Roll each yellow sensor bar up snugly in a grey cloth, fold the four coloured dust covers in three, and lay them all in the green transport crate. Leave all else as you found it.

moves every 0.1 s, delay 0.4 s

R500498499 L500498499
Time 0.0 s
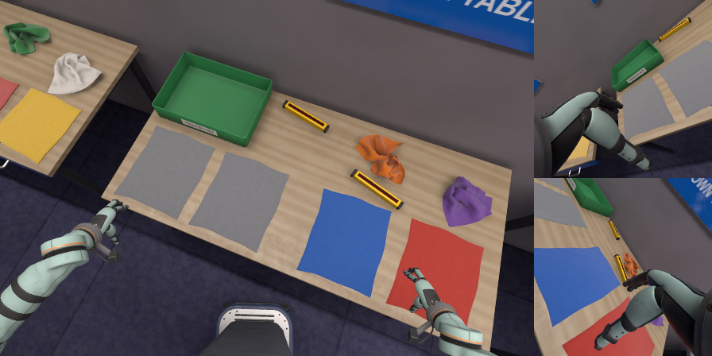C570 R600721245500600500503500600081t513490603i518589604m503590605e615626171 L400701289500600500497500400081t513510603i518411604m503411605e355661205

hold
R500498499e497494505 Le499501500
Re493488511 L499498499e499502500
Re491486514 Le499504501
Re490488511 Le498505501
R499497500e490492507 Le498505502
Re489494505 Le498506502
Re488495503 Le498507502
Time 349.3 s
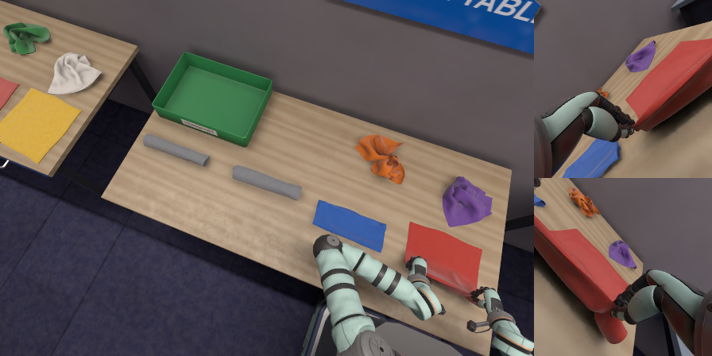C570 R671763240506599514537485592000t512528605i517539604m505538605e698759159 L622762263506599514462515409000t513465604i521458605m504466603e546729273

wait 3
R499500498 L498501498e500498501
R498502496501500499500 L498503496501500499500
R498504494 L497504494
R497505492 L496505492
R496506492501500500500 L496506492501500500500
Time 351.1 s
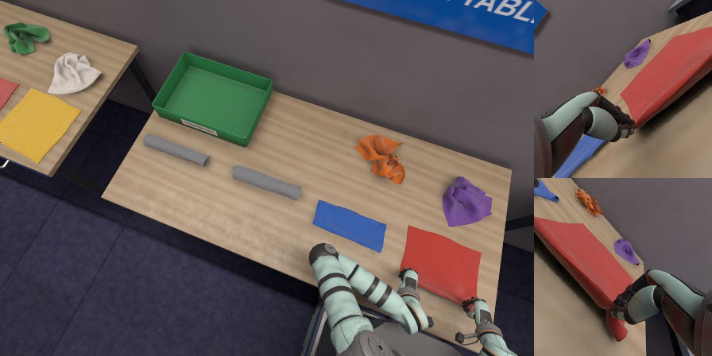C570 R667771232508598519537479590000t512528605i517539604m505538605e700756147 L618772255508598519463521410000t513465604i521458605m504466603e544736267

R498504495501500500500 L498504496501500500500
L498502498
hold
R500499499
hold
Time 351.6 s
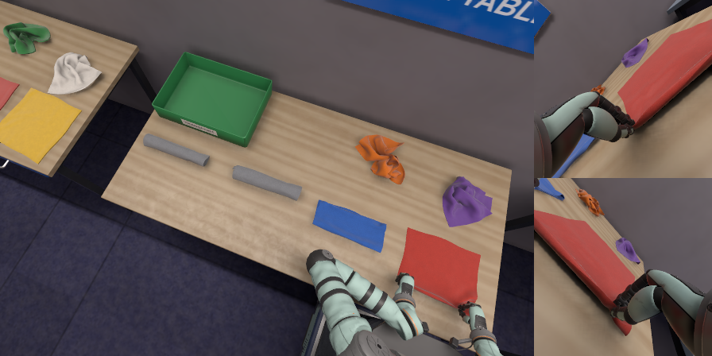C570 R666775229510597522537476590000t512528605i517539604m505538605e700755143 L617775252509597522463524410000t513465604i521458605m504466603e542740263

Lm500501499
Rt502512496i500497498m499502499 Lt501492496i497506497m499495500
Rt501499499i501513502m499514501 Lt500506499i498493500m499487501
Rt501491500i501521502m499518501 Lt500516500i498483500m499476502
Rt501487500i500520500m499520501 Lt500519501i499480500m499477503
Rt500489500 Li498485499m500485501
Rt500495500i500505499m500506500 Lt500506500i499494499m500493500
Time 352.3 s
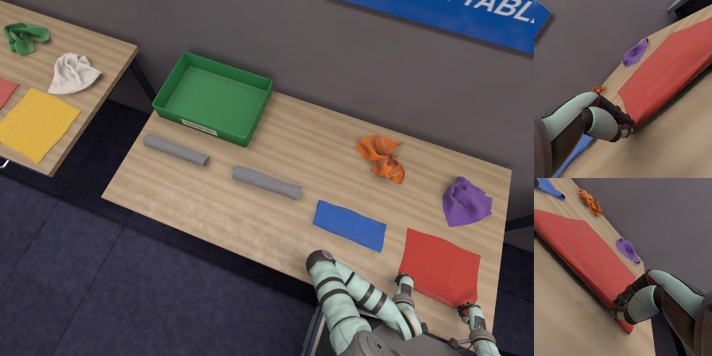C570 R666775229509597522537476590000t512530604i518541605m504541604e701755143 L617776252509597522463524410000t513465603i520457606m504463602e542740263

Li499499500
hold
hold
Li500501500
hold
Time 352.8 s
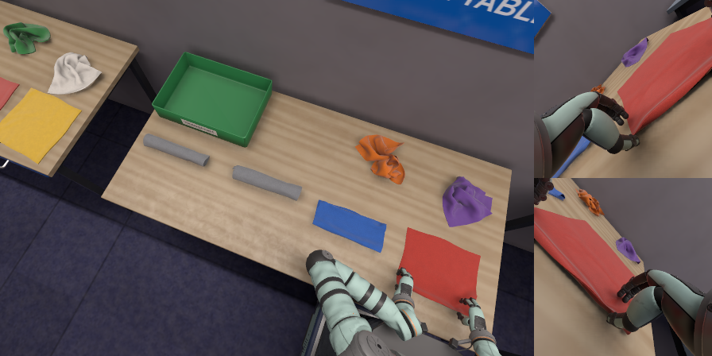C570 R666775229509597522537476590030t513518604i518561605m504561605e701755143 L617776252509597522463524410031t513482604i518439605m503440605e542740263

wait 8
R497494499t500499500i500501500m500501500e479509489 L499495498t500501500i500499500m500499500
R496490498499500501500e453517477 L499490497499500501500e497507493
R498492497e432517471 L499484498497500501500e496510489
R501496498e448510480 L500482500496500501500
R501498499500501499500e479503493 L500488501497500501500
hold
hold
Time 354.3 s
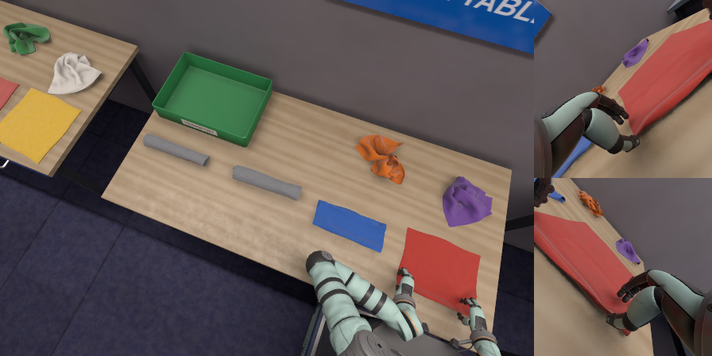C570 R665774229508597521537477590031t513517604i518561605m504561605e691759138 L617774252509597521463523410031t513483604i518439605m503439605e541742262

hold
R500495503497500501500e475506504 L501495502499500501500
R502492507494500502500e453510512 L503492505497500502500
R505489511493500503500e465510527 L505490510495500502500
R506486515492500504500e485510540 L507488514494500502500
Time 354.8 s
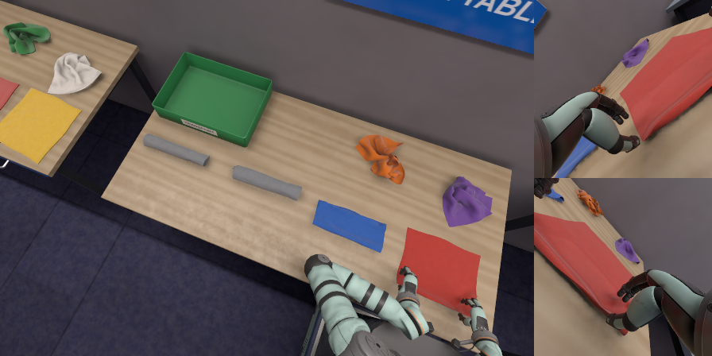C570 R666773229509597521538478590032t513517604i518562605m504561605e677761133 L617769252507598517462518409032t513483604i518438605m503439605e541743260

R507485516492499503500e495508544 L508488515494500502500
R507485516494500502500e499505542 L508488515495500502500
R507485516496500501500e502503539 L508489515496500502500
R506486516496500501500e503500536 L508489515497500502500
R506487516497500501500e505498534 L508491516498500501500e505492507
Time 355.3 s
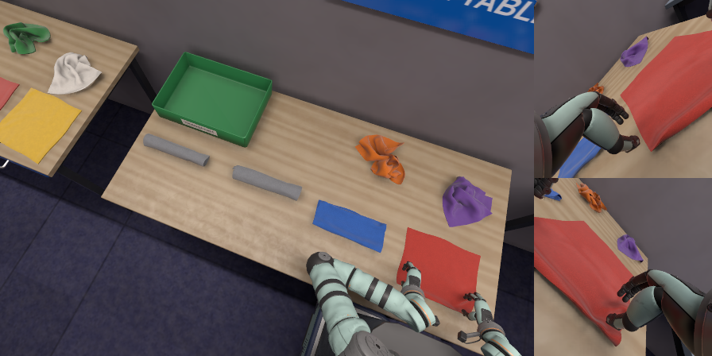C570 R667769233504599510538489592032t513517604i518562605m504562605e664765144 L619766256504599510462511408032t513483604i518438605m503439605e543741262

R506487516498500501500e508497530 L508492516498500500500
R506490513e508497524 L506493513
R504492509e507497516 L504495509499500500500
R502495504e505498508 L502497504
Re503499503
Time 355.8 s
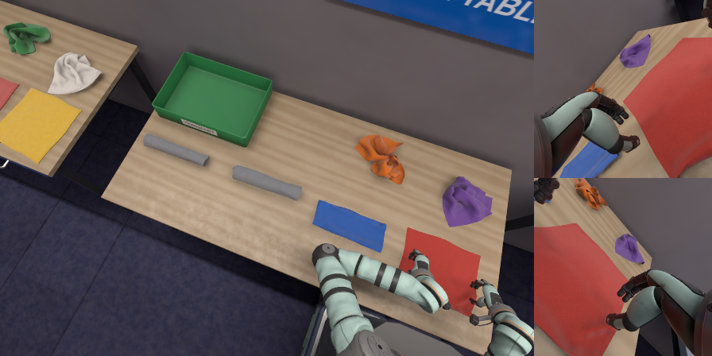C570 R672761243500600501538499593032t513517604i518562605m504562605e665766168 L624760266500600501462502408032t513483604i518438605m503439605e547735268

L500498498501500500500
hold
hold
R501502501e507499500 L500502501
R502505503e516499498 L500505503
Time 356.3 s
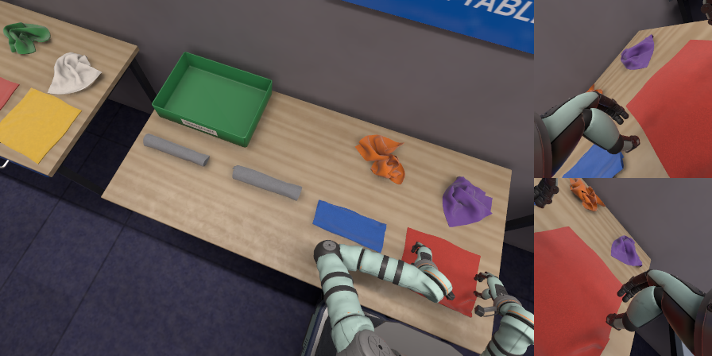C570 R673759247500600500538500593032t513517604i518562605m504562605e667766172 L626759270500600500462500408032t513483604i518438605m503439605e547734269

R504508504e524497497 L499508505
R505511505e529496496 L500511505
R504512505500501500500e530495496 L500512505
R504512505 L500512505500500500500
R503513504e508499495 L500512504
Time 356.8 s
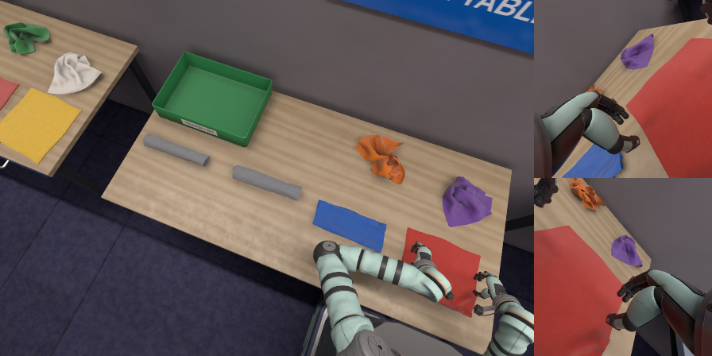C570 R674761248500600500538500593032t513517604i518562605m504562605e674765171 L626761271500600501462501408032t513483604i518438605m503439605e546734269

R502513503e503500494 L499513503
R501512502 L499513503
R501513501 L500513502
R501513500 L500513500
R500513500 L500513500
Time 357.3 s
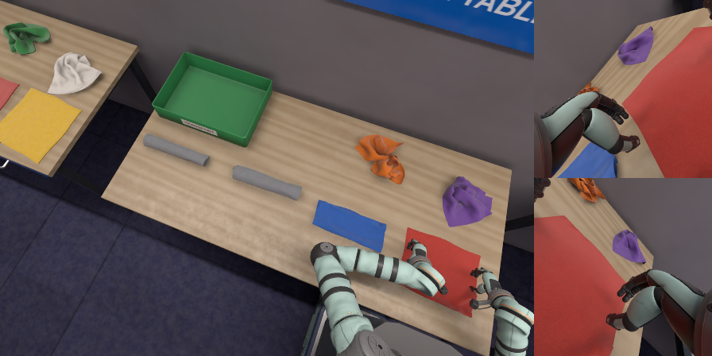C570 R676769251500600500539500592032t513517604i518562605m504562605e682764168 L626769274500600500462500408032t513483604i518438605m503439605e544735268

R500510500 L500510500
R500507500 L500507499
R500503499
hold
hold
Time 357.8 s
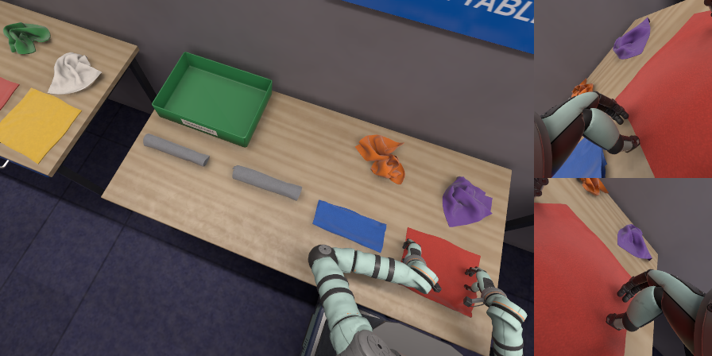C570 R677776252500600500539500592032t513517604i518562605m504562605e685763165 L626777275500600500462500408032t513483604i518438605m503439605e543737266

Lt500500501
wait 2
R499500499t500505500i500496500m500495500 L499501499t500495500i500505500m500504500
R499500498 L499501498500500500500
R499500497i500496500 L499501497t500495500i500505500m500504500
R499500497t500504500i500496500m500495500 L499502498t500495500i500505500m500504500
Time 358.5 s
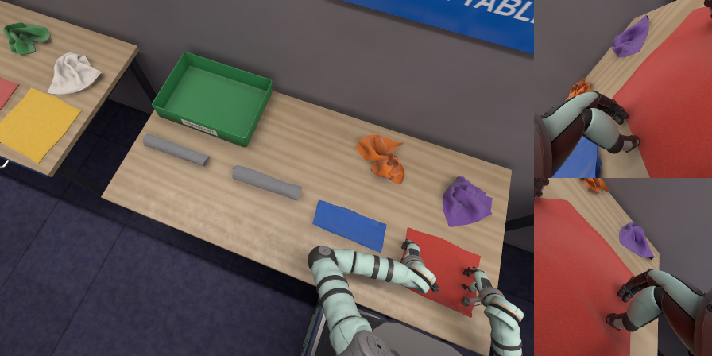C570 R677778252500600500539500592032t513517604i518562605m504562605e685763165 L626778275500600500462500408032t513482605i518438605m503439605e543737266

R499500498t500504500i500496500m500495500 L498501498t500495500i500505500m500504500
R499501498t500504500i500496500 L498501497t500495500i500505500m500504500
R499501497t500504500i500496500m500495500 L498502497t500495500i500506500m500505500
R499500497t500504500i500496500m500495500 Lt500495500i500506500m500504500
R499500497t500504500i500496500m500495500 L499501498t500495500i500506500m500505500
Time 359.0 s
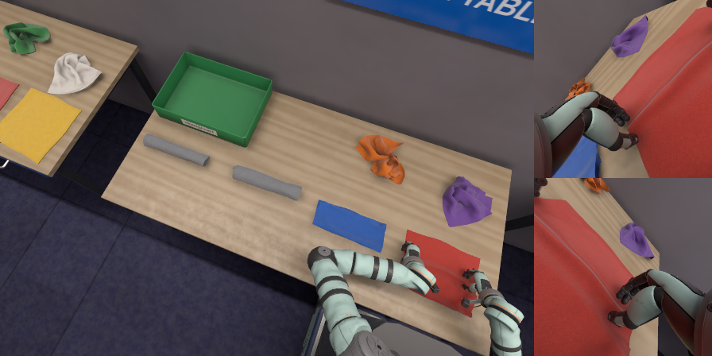C570 R676778251500600500539500592020t513522604i518556605m504555605e685763164 L626778274500600500462500408020t513478605i518445605m503445605e543738265

R499501497t500504500i500496500m500495500 L499501497t500494499i500506499m500505500
Rt500504500i500496500m500495500 Lt500494499i500507499m500505500
Rt500504500i500496500m500495500 Lt500494499i500507499m500505500
Rt500505500i500496500m500495500 L499501499t500495500m500505500
Rt500505500i500496500m500495500 Li500506499m500505500
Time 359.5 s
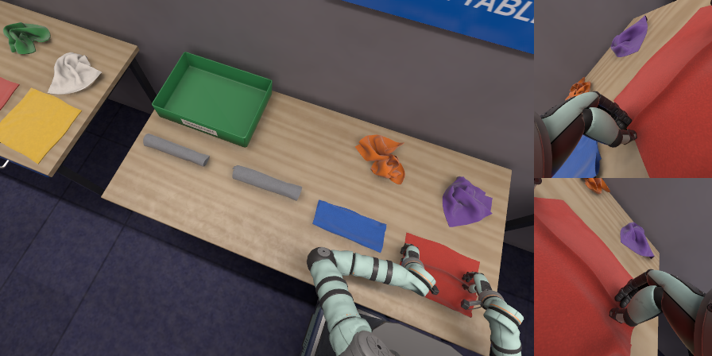C570 R676778250500600500539500592010t513527604i518550605m504549605e685764163 L625778273500600500462500408010t513473605i518451606m503450605e542738265

Rt500505500i500496500m500495500 Lt500495500m500505500
R499501499t500501500i500495500m500494500 L500502500t500499500i500502500m500505500
Rt500501499i500495499 Lt500491498i499507498m500502499
R500501499i500494498m500498499 Lt501484495i498511496m501504498
Rt500508498i499497499m500498499 Lt502479492i498514494m501504497
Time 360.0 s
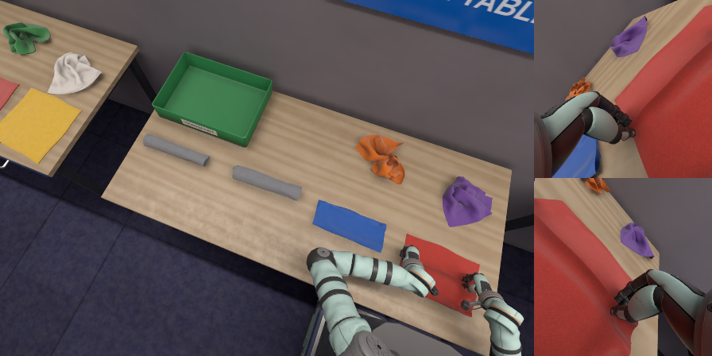C570 R676778250500600500539500592001t513530605i518545605m504543606e685764163 L625778272500600500462500408000t513469605i518456606m503458605e542738265

Rt501515496i499495498m500497498 L499502500
Rt502521493i498491496m500495497 Li499514494
Rt502521492i499490495
R500498499499499500500 L499499499
R500495498m502494497 L498496499499500501500
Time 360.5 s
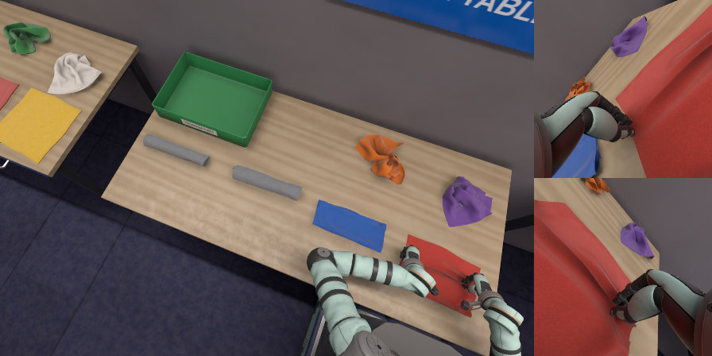C570 R676778249500600500539500592000t513530605i518542605m503539606e684764162 L625778272500600500462500408000t512467605i517457606m504462604e542738265

R499491496499500501500 L497492498498500501500
R498488494498500501500 L497489496498500501500
R497488493497500501500i496490496 L497488494498500501500
R497489493497500501500 L497488493498500501500
R498489493496500501500e493501508 L497489493497500502500
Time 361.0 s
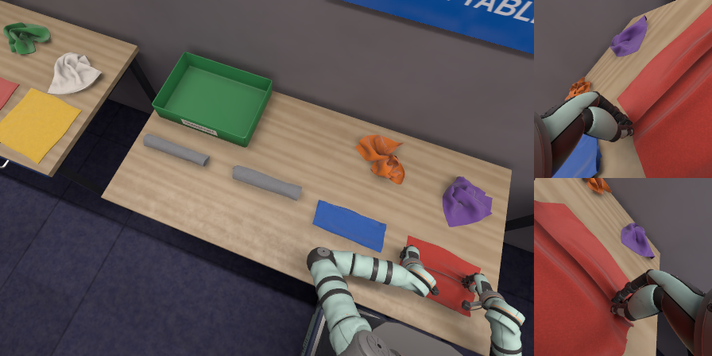C570 R676776249499600499538502592000t514533605i520542605m504539606e683764163 L625776272499600498462498408000t512466605i516456606m504463603e542738265

R498490493496500501500t501518493i498489495e497500508 L497490493496500502500
R498492494497500501500e498500507 L498492494496500502500
R498494496497500501500e499499505 L498494495
Ri500488495e500499504 L499496497499500500500
hold
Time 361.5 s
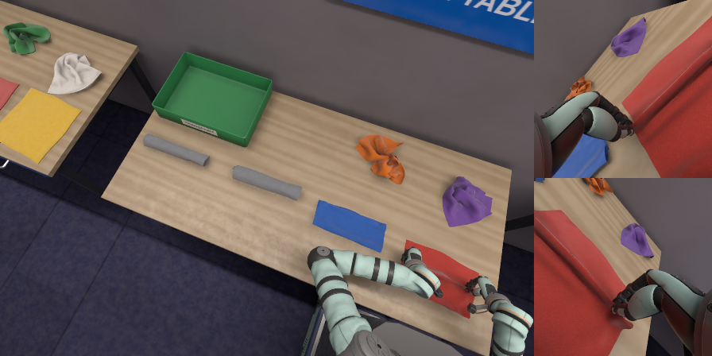C570 R674771246497600493538508592000t514533605i517543606m505539606e679765165 L623771269497600494462493408000t512466605i516456606m504463603e543738265

hold
R500498499
hold
hold
hold
hold
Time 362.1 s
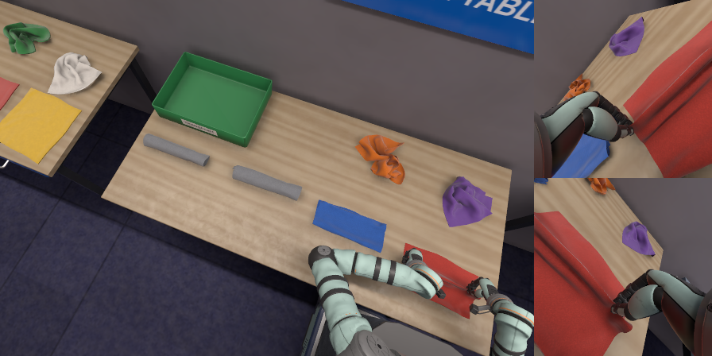C570 R674769244496599490538511592000t514533605i517544606m505539606e679765168 L623769267496599490462490408000t512466605i516456606m504463603e543737266

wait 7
Re518496501
R499499499e538490502
Re547484505 L500499499
Re549479507
Re549474509
R500498498e542473510 L499498498
R499495497499500501500e527481509 L498496497499500501500
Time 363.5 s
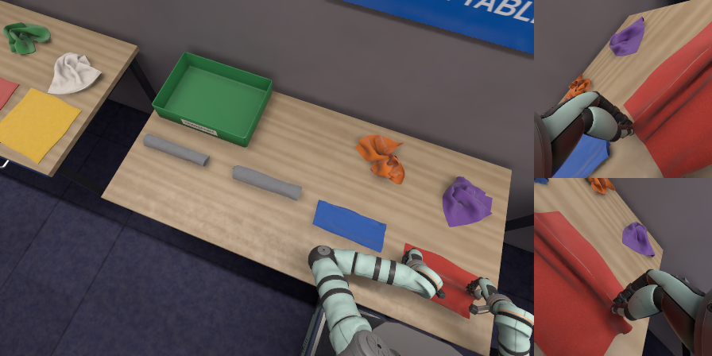C570 R673769244496599490538511592000t514533605i517544606m505539606e692761168 L623770267496599490462490408000t512466605i516456606m504463603e543737266

R498493495498500502500e512490507 L497493495497500501500
R497490492496500502500e504496506 L497490492496500501500
R496488491496500502500 L496488490496500502500
R496488491496500502500 L496487490496500502500
R496488490495500501500 L496487490496500502500
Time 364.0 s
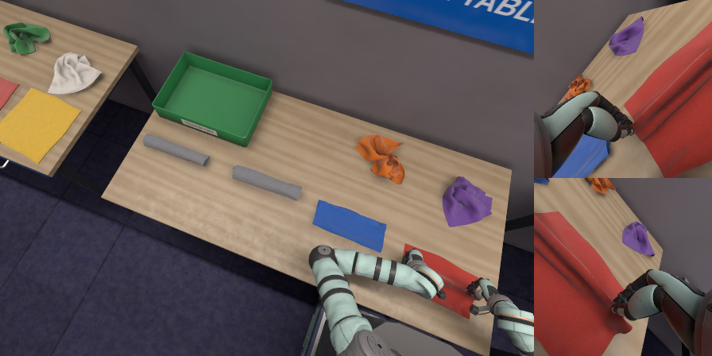C570 R673768243495599489538512592000t514533605i517544606m505539606e709750173 L622768266495599488462487408000t512466605i516456606m504463603e544737266

R495488490495500501500e499498509 L495487490495500502500
R495488490496500502500e502495509 L495488490495500502500
R495487490496500502500e512487511 L495488490496500502500
R495488490495500502500e518480513 L495488490496500502500
R496488490495500502500e519477513 L496488490495500502500
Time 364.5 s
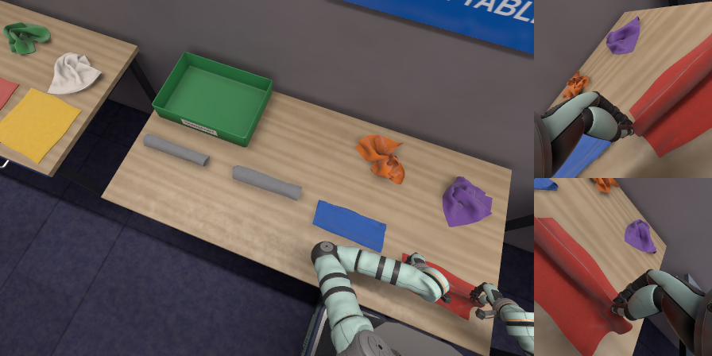C570 R671762238492598481537521590000t514533605i517544606m505539606e709749176 L620762261492598481463479410000t512466605i516456606m504463603e545733270

R496488489496500502500e518477512 L496488489495500502500
R495488489496500502500e516477512 L495489489496500502500
R495488489495500501500e514477512 L495489489496500502500
R495488489495500501500e512478510 L495488489496500502500e502479510
R496490489495500502500e508485508 L495489490496500501500e501476510
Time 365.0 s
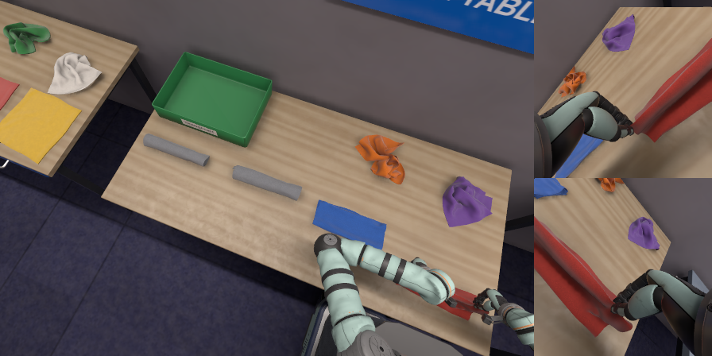C570 R668756232489596473536529589000t514533605i517544606m505539606e718739182 L618756255489596473464470412000t512465605i516456606m504463603e547725275

R497492492496500502500e498500504 L496491492497500501500e501484507
R497494495e492511502 L497493494498500501500
R498496498e493509501
Re497503501
hold
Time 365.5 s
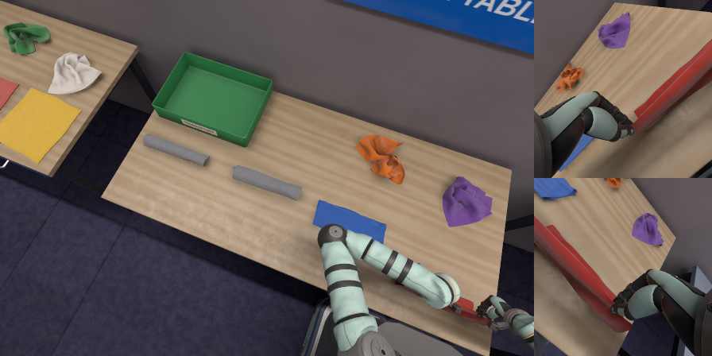C570 R666751227487593466536536586000t514533605i517544606m505539606e723730186 L615751250486593467464464414000t512465605i516456606m504463603e548716279

hold
hold
hold
hold
hold
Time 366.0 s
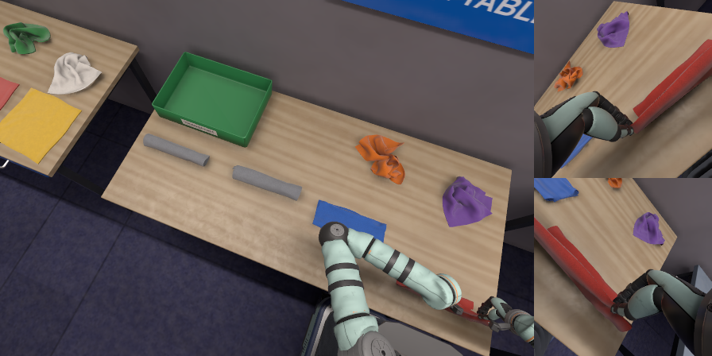C570 R666750227486593465535537586000t514533605i517544606m505539606e721733187 L615750249486593466465463414000t512465605i516456606m504463603e549714280

hold
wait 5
R500495500 L500496501
R501492502 L501493504
R502489506e505488507 L502489506
R503487508501500500500e507484508 L503487508
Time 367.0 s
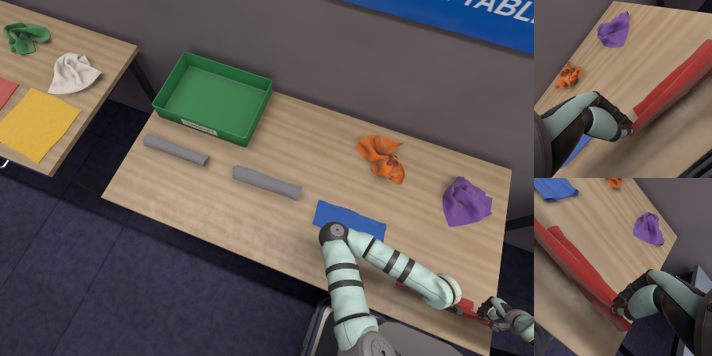C570 R666750227486593465535537586000t514533605i517544606m505539606e721733187 L615750249486593466465463414000t512465605i516456606m504463603e549714280

R503486509e507483508 L503486509501500499500
R504486509501500499500e506482508 L503486509
R504486509e506482507 L503486509501500499500
R503486509502500500500e506483507 L503486508
R503486509502500500500e506483506 L503486508502500500500
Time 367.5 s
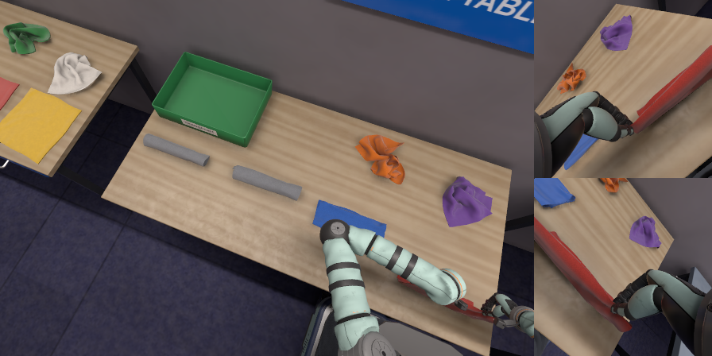C570 R667745230486593466536537586000t514533605i517544606m505539606e724725191 L617745253486593466464463414000t512465605i516456606m504463603e549710281

R504486509e505482506 L503486509
R504485509501500499500e504481505 L504485509502500499500
R504485509502500499500e504481504 L503486509
R503485509e504483504 L503486509502500499500
R503486509502500500500e502487504 L503486509
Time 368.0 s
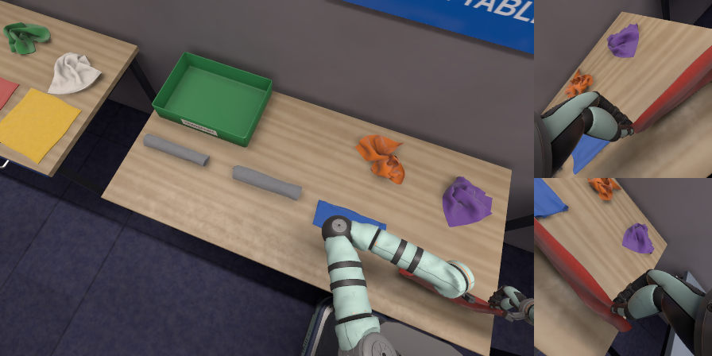C570 R670738236487594468536534587000t514533605i517544606m505539606e728715195 L619738259487594468464465413000t512465605i516456606m504463603e550704283

R504486509502500499500e502491503 L504486509502500499500
R504486509502500499500 L504486509
R504486509502500499500 L503486509502500499500
R504487509502500499500 L503487510502500499500
R504487509502500499500 L504487510502500499500
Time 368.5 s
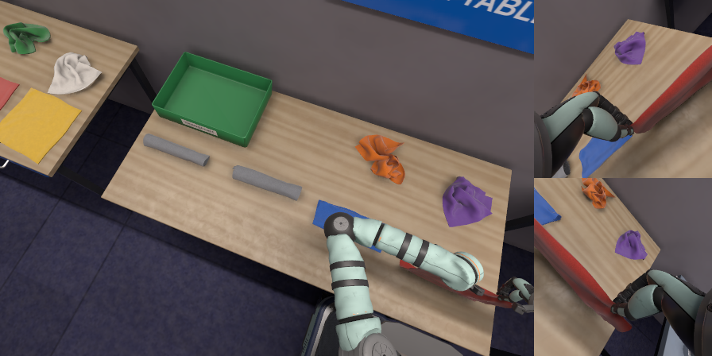C570 R672731242488595471536531588000t514533605i517544606m505539606e729705197 L621731264488595471464469412000t512465605i516456606m504463603e550699284

R504488510503500499500 L504488510503500499500
R504489511503500499500 L504488510503500499500
R505488511503500499500 L505488511503500499500e504501500
R505489511503500499500 L505489511503500499500
R504490511503500499500e499496503 L504491511503500499500
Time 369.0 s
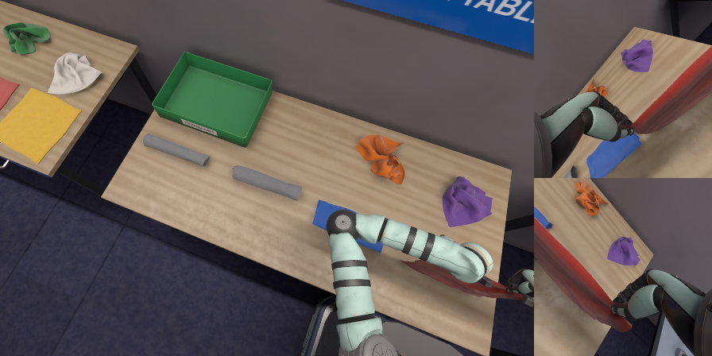C570 R675724248490596475537527589000t514533605i517544606m505539606e729701199 L624725270490596475463472411000t512465605i516456606m504463603e551695284

R503492509503500499500e499495503 L503492509503500499500
R503493506502500499500e499499502 L502494506502500499500
L501496503
R500498500
R499499499
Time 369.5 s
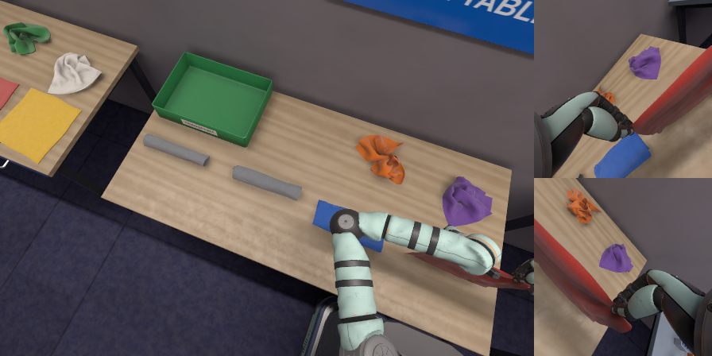C570 R678720254491598480537522590000t514533605i517544606m505539606e729699201 L627720277491597479463477410000t512465605i516456606m504463603e553694284

hold
hold
hold
hold
hold
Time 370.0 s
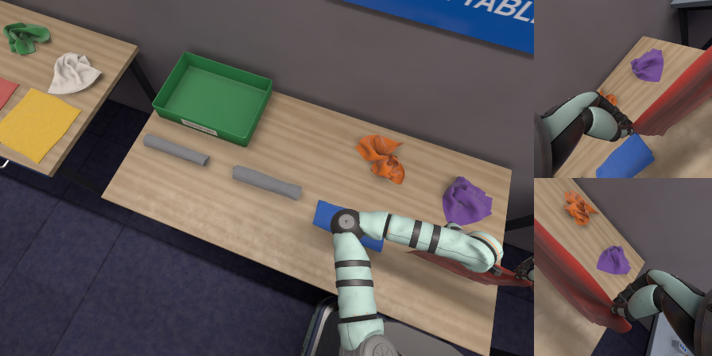C570 R678719255492598480537521590000t514533605i517544606m505539606e729699201 L627719278492598480463478410000t512465605i516456606m504463603e553694284

hold
hold
hold
hold
hold
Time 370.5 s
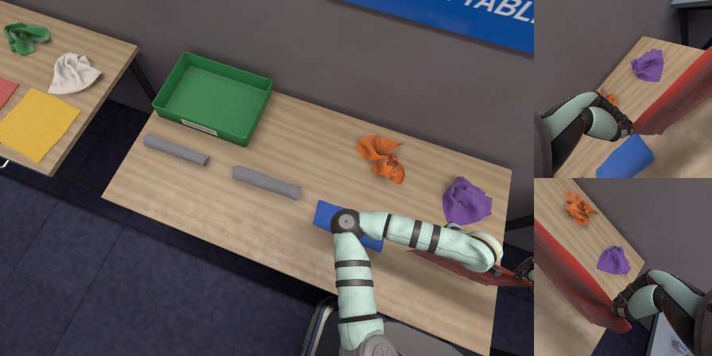C570 R678719255492598480537521590000t514533605i517544606m505539606e729699201 L627719278492598480463478410000t512465605i516456606m504463603e553694284

hold
hold
hold
hold
hold
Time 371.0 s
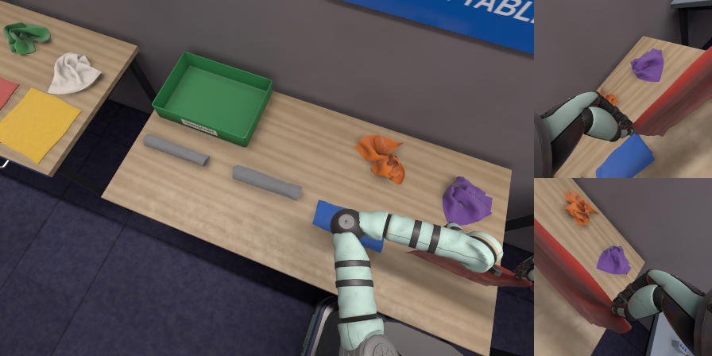C570 R678719255492598480537521590000t514533605i517544606m505539606e729699201 L627719278492598480463478410000t512465605i516456606m504463603e553694284

hold
hold
hold
Re502496499
Re506481495
